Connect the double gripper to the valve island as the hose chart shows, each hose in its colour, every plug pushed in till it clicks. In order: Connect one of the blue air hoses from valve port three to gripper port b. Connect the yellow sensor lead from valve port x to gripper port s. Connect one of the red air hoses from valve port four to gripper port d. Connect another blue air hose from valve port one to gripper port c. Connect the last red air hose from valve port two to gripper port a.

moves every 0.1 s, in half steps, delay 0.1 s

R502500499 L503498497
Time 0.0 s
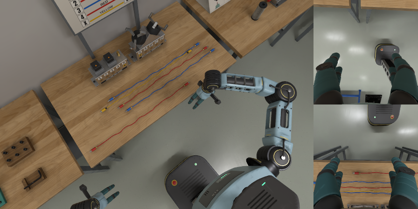C572 R558742337500600500422500438112t519434631i519566631m481566631r481434631e633696324 L439732214500600500578500562112t519566631i519434631m481434631r481566631e469686144

R502496499 L503496497
R502488499e498488501 L502488499e498492501
R502474499e498474501 L502474499e498478501
R504462499e500460500 L502460499e498462501
R503450497e498452501 L503450497e498454501
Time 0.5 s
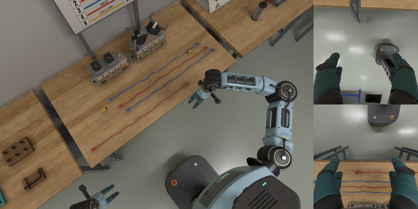C572 R558740337500600500422500438112t519434631i519566631m481566631r481434631e633694324 L439731214500600500578500562112t519566631i519434631m481434631r481566631e469684144

R503438497e498446501 L503438497e498452501
R502434499e496444501 L504436499e497454503
R502442499e498450501 L504444499e497456503
R502450499e498452501 L503450497e498456501
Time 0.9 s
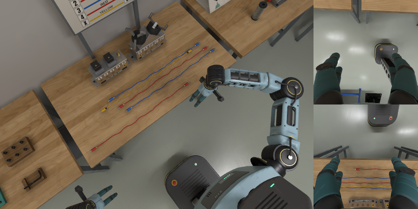C572 R558731336500600500422500438112t519434631i519566631m481566631r481434631e633685324 L439721214500600500578500562112t519566631i519434631m481434631r481566631e468676144

R502450499e498450501 L501450497e498452501
R502446499e498446501 L501444497e498450501
R502444499e498446501 L504444499e498448501
R502446499e498446501 L504446499e498448501
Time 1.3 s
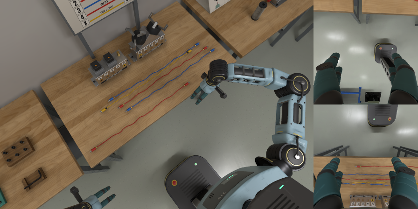C572 R558720337500600500422500438112t519434631i519566631m481566631r481434631e633676324 L439711214500600500578500562112t519566631i519434631m481434631r481566631e468667144

R502444499e498446501 L504444499e498448501
R502444499e498444501 L503444497e498448501
R504444499e498444501 L503444497e500446500
R504448499e500446500 L503448497e500448500
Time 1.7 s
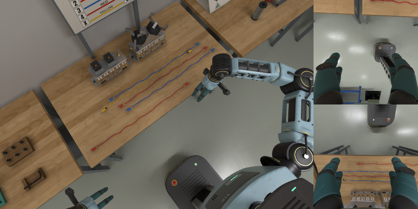C572 R558710337500600500422500438112t519434631i519566631m481566631r481434631e632666324 L439701214500600500578500562112t519566631i519434631m481434631r481566631e468657144

R504450499e498450501 L503448497e498450501
R502450499e498450501 L503448497e498450501
R502452499e498450501 L502452499e500448500
R501462497e500454500 L502462499e500450500
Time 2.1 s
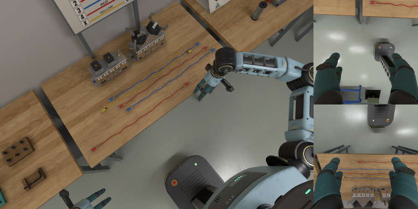C572 R558702337500600500422500438112t519434631i519566631m481566631r481434631e633657324 L439692214500600500578500562112t519566631i519434631m481434631r481566631e468647144

R501474497e500468500 L503476497e500468500
Le500484500
R504496499
hold
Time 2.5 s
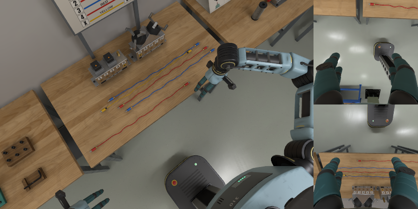C572 R558696337500600500422500438112t519434631i519566631m481566631r481434631e633650324 L439686214500600500578500562112t519566631i519434631m481434631r481566631e469640144

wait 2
L504498499
L509502505504500499500
L516512519512502491500
L531522539522504485500e496510501
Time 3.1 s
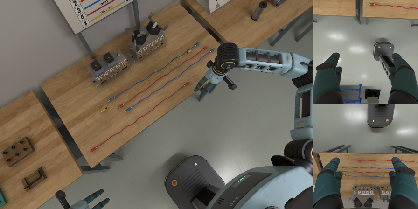C572 R558696337500600500422500438112t519434631i519566631m481566631r481434631e633650324 L439687214501600500578499562112t519566631i519434631m481434631r481566631e469640144

L545530559533504476500e496512501
L560534579544502470500e496512501
L571532597553498461500e496516501
L577524611563490453500
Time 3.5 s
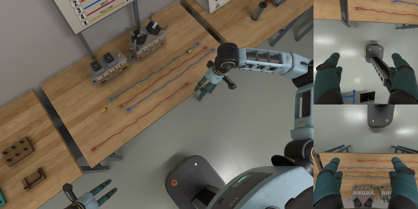C572 R558696337500600500422500438112t519434631i519566631m481566631r481434631e633650324 L446692224513598517578479559112t519566631i519434631m481434631r481566631e468642144

L574512621570480448500
L563498625573464445500
L540490622571448441500
L508490611565430437500
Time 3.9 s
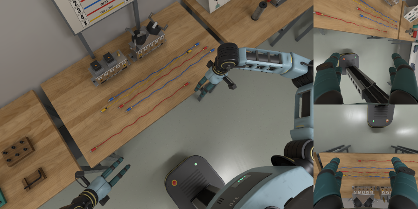C572 R558696337500600500422500438112t519434631i519566631m481566631r481434631e633650324 L459695246536575555560436549112t519566631i519434631m481434631r481566631e467647144

L470504592553414438500
L438534566536398438500
L420568536516386433500
L425598511498378421500
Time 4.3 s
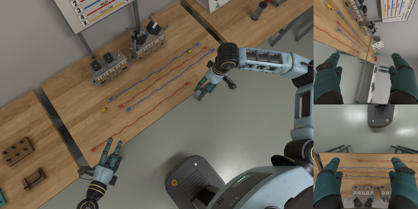C572 R558696337500600500422500438112t519434631i519566631m481566631r481434631e633650324 L456694265521539590507408538112t519566631i519434631m481434631r481566631e466651145

L451620491487376402500
L491638473478378386500e489558526
L535648454471380380500
L575650433462386384500
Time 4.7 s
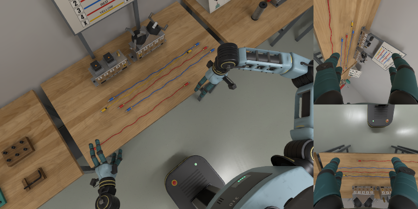C572 R558696337500600500422500438112t519434631i519566631m481566631r481434631e633650324 L445714266476544586434427519112t519566631i519434631m481434631r481566631e465660148

L608642414453396394500
L630624400445410406500
L639596395440422421500
L637570396440436436500
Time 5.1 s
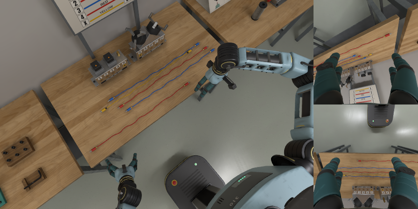C572 R558696337500600500422500438112t519434631i519566631m481566631r481434631e633650324 L460740252472581551405485472112t519566631i519434631m481434631r481566631e464669152

L626546400443450450500
L605526413448464461500
L584512430458476471500
L558504451468484480500
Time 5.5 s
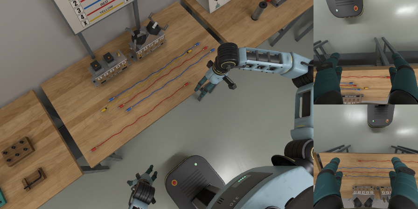C572 R558696337500600500422500438112t519434631i519566631m481566631r481434631e633650324 L483750234492599514418501443112t519566631i519434631m481434631r481566631e465676156

L533500470
L514500486491496495500
hold
hold
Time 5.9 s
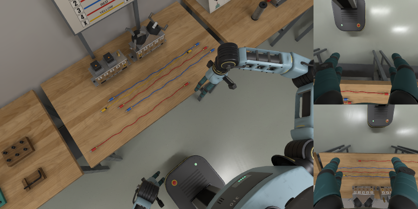C572 R558696337500600500422500438112t519434631i519566631m481566631r481434631e633650324 L490751227499600501422500438112t519566631i519434631m481434631r481566631e465679157

hold
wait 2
L503498497
hold
hold
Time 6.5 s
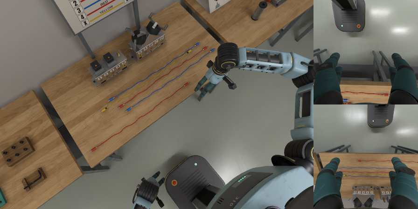C572 R558696337500600500422500438112t519434631i519566631m481566631r481434631e633650324 L490751227500600500422500437112t519566631i519434631m481434631r481566631e465679157

hold
hold
R499500496499498503500
R492504486494490507500
R481512473488478513500
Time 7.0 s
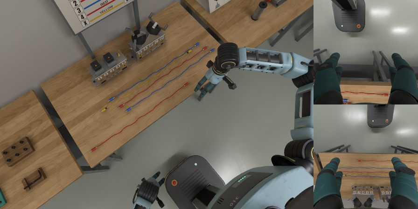C572 R557696336499600499422499437112t519434631i519566631m481566631r481434631e633650324 L491751227500600500422500437112t519566631i519434631m481434631r481566631e465679157

R468518459483466522500
R457522442477454533500e508510499 Le501502502
R445520427473446545500e511508496
R435514414470440559500e518510497
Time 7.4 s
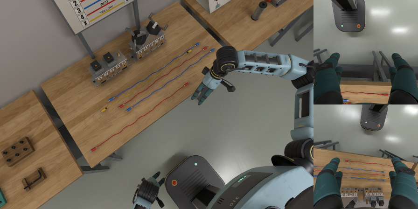C572 R551699328487598486440481423112t519434631i519566631m481566631r481434631e633652324 L491751227500600500422500437112t519566631i519434631m481434631r481566631e465679157

R428502406471438572500e519516494
R423488406474442586500e525518492
R420472414479452597500e522524491
R419458433488468604500e526524490
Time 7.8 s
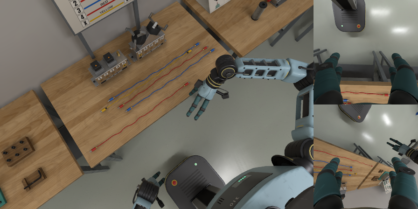C572 R539700313461584463480453414112t519434631i519566631m481566631r481434631e636654323 L491751227500600500422500437112t519566631i519434631m481434631r481566631e465679157

R421450458498486608500e530524488
R428446492506512605500e529524486
R437452530509542593500e528528484
R451474567504570569500e530532484
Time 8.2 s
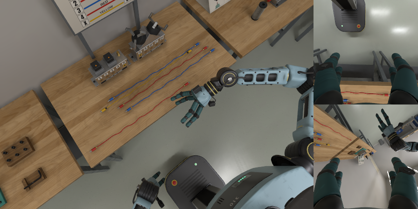C572 R522689304420539455525454415112t519434631i519566631m481566631r481434631e641658321 L491751227500600500422500437112t519566631i519434631m481434631r481566631e465679157

R475512594493590537500
R506564605482600503500e521542483
R543616597475600471500e523540482
R582664571474590441500e519538482
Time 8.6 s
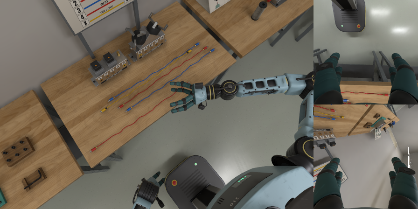C572 R517692322402520502488452413112t519434631i519566631m481566631r481434631e645664318 L491751227500600500422500437112t519566631i519434631m481434631r481566631e465679157

R617692529472572419500e519532482
R644696483470552404500e515528483
R661682444467532397500e516524485
R668654413464514398500e512520487
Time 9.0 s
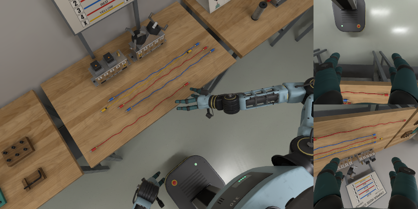C572 R538726327431565532433460437112t519434631i519566631m481566631r481434631e649670315 L491751227500600500422500437112t519566631i519434631m481434631r481566631e465679157

R663618396462500405500e509522486
R651584392462490416500e508516488
R630554400465486428500e505514491
R606532415469486444500e502510495
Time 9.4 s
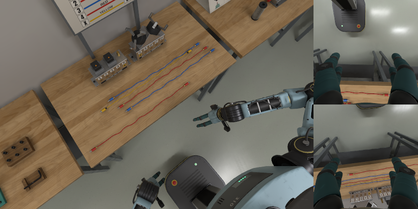C572 R567747310476596515419489442112t519434631i519566631m481566631r481434631e652673312 L491751227500600500422500437112t519566631i519434631m481434631r481566631e465679157

R576516437475488458500e500512496
R547508462483492474500e499508498
R522502480
hold
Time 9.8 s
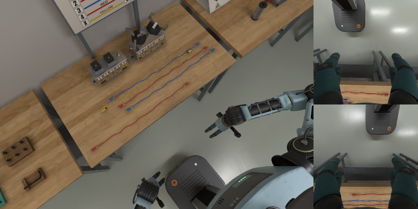C572 R580751300499600501422499438112t519434631i519566631m481566631r481434631e653674311 L491751227500600500422500437112t519566631i519434631m481434631r481566631e465679157

hold
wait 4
R503498497
hold
hold
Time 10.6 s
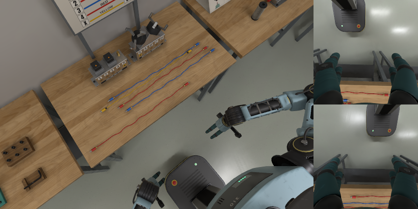C572 R580751299500600500422500438112t519434631i519566631m481566631r481434631e653674311 L491751227500600500422500437112t519566631i519434631m481434631r481566631e465679157

hold
R502500499
B502499500
B507498500
B514497499
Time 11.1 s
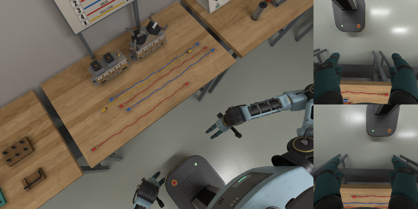C572 R580751299500600500422500438112t519434631i519566631m481566631r481434631e653674311 L491751227500600500422500437112t519566631i519434631m481434631r481566631e465679157

B521495499
B528492499
B534490499
B540489499
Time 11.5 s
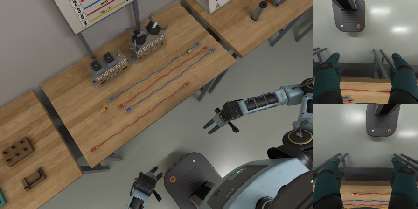C572 R577750307500600500422500438112t519434631i519566631m481566631r481434631e649674319 L487751235500600501422500438112t519566631i519434631m481434631r481566631e461679166

B545488498
B549487498
B552486498
B556485498
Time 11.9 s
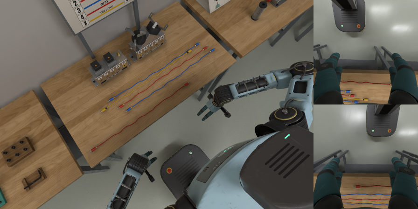C572 R570751326500600500421500438112t519434631i519566631m481566631r481434631e642674337 L479751254500600500421500438112t519566631i519434631m481434631r481566631e453679185

B558484498
B559484498
B560484498
B560484498
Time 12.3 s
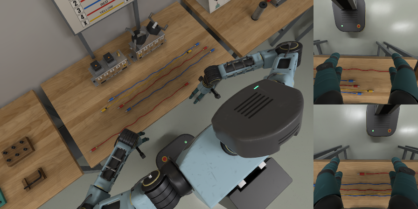C572 R560751350500600500421500439112t519434631i519566631m481566631r481434631e633674361 L469751279500600500421500439112t519566631i519434631m481434631r481566631e443679210

B559485498
B556485498
B553485498
B550486498
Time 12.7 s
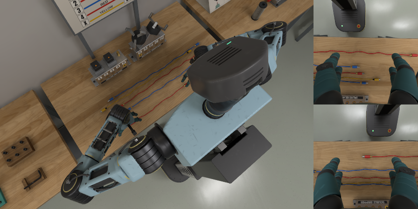C572 R550751375500600500421500439112t519434631i519566631m481566631r481434631e623674385 L459751305500600500421500439112t519566631i519434631m481434631r481566631e432679235

B546488498
B540489499
B535491499
B529492499
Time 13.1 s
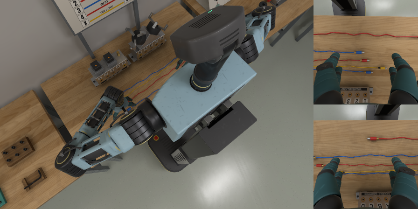C572 R543751395500600500420500440112t519434631i519566631m481566631r481434631e616674404 L451751325500600500420500439112t519566631i519434631m481434631r481566631e424679255

B522494499
B515496500
B509498500
hold
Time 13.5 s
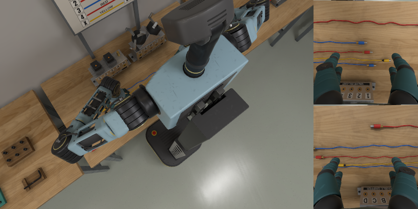C572 R539751404500600500420500440112t519434631i519566631m481566631r481434631e612674414 L447751335500600500420500440112t519566631i519434631m481434631r481566631e420679265

hold
hold
hold
hold
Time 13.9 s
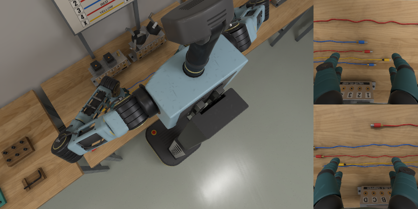C572 R539751404500600500420500440112t519434631i519566631m481566631r481434631e612674415 L447751335500600500420500440112t519566631i519434631m481434631r481566631e419679266

R501502504500504500500t500504500i500495500m500495500r500505500 L499502503500496500500t500495500i500505500m500505500r500495500
R505504507500510500500t500512500i500488500m500488500r500512500 L499504503500490500500t500488500i500512500m500512500r500488500
R511508511500520500500t500512500i500488500m500488500r500512500 L497508503500480500500t500488500i500512500m500512500r500488500
R513512516500528500500t500511500i500489500m500489500r500511500 L496512506500472500500t500489500i500511500m500511500r500489500
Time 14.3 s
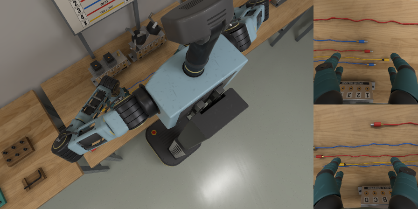C572 R539751405500600500419500442107t519439631i519562631m481562631r481438631e612674415 L447751336500600500422500438106t519561631i519438631m481438631r481562631e419679266

R516516524500536500500t500511500i500489500m500489500r500511500 L494516511500466500500t500489500i500511500m500511500r500489500
R516518530500542500500t500511500i500489500m500489500r500511500 L493520514500460500500t500489500i500511500m500511500r500489500
R517520532500544500500t500511500i500489500m500489500r500511500 L491520516500458500500t500489500i500511500m500511500r500489500
R520520533500544500500t500511500i500489500m500489500r500511500 L491522514500458500500t500489500i500511500m500511500r500489500
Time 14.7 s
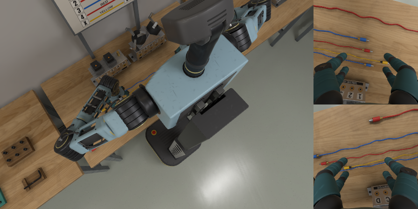C572 R541754409500600500409500460078t519453631i519548631m481548631r481452632e613673414 L445754338500600500436500423078t519546631i519452631m481452631r481548631e420682268

R522520534502544499500t500511500i500489500m500489500r500511500 L491522514501458502500t500489500i500511500m500511500r500489500
R523520536502544499500t500511500i500489500m500489500r500511500 L490524517501458502500t500489500i500511500m500511500r500489500
R523520536500544500500t500512500i500488500m500488500r500512500 L490524519501458502500t500488500i500512500m500512500r500488500
R524522538500544500500t500512500i500488500m500488500r500512500 L489526520502458499500t500488500i500512500m500512500r500488500
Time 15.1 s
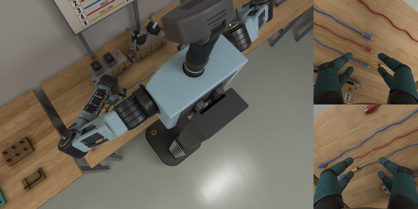C572 R544757415500600500401500483056t519465631i519537632m481537632r481463632e615672413 L444758340500600500455500411056t519535631i519463632m481463632r481537632e421686270

R523522540501544502500t500506500i500488500m500488500r500512500 L488526518502458499500t500494500i500512500m500512500r500488500
R523520540503544501500t500506499i500494499m500494499r500506499 L488526518500458500500t500495499i500506499m500506499r500494499
R525520540502544499500t500502499i500498499m500498499r500502499 L489526520501456502500i500502499m500502499r500498499
R525520540502544499500t500509498i500489497m500489497r500511497 L489526520501456502500t500491498i500510497m500510497r500490497
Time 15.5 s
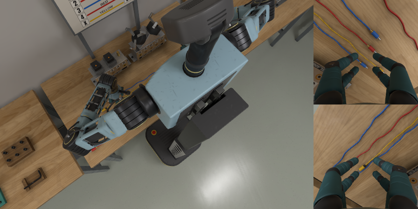C572 R549762423500600499401500514030t519477631i519523632m481523632r481477632e616671413 L441763344500600500483500401030t519523631i519477631m481477631r481523632e423690272

R525520540500544500500t500501500i500499500m500499500r500501500 L489526520500458500500t500499500i500501500m500501500r500499500
R523520540500544500500t500508498i500486496m500486496r500514496 L488526518500458500500t500492498i500514496m500514496r500485496
R523520540500544500500t500497501i500502501m500502501r500498501 L488526518501458502500t500503501i500498501m500498501r500502501
R522520539502544499500 L489526520503458501500
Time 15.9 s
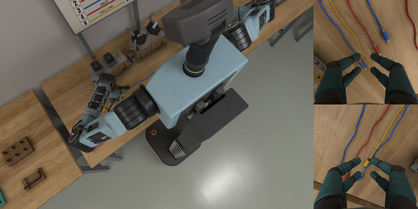C572 R553766431500600499409500541020t519482630i519518630m481518630r481482630e616671412 L439768348500600499510499401020t519518630i519482630m481482630r481518630e425695275

R524522538502544499500r500494502 L489526520503458501500
R524524538502544499500 L488526518500458500500
R521530537500542500500 L488526518500458500500
R520534535500540500500 L489524515500460500500
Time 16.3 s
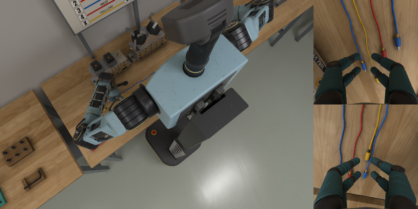C572 R557770438500600499423501564024t519480631i519520631m481520631r481480631e615673412 L437773352500600500536500407024t519520631i519480631m481480631r481520631e428699278

R517534527502534499500 L492518512501468502500
R513530521503526501500 L493512509501476502500
R509518512 L496508506503486501500
R504508505
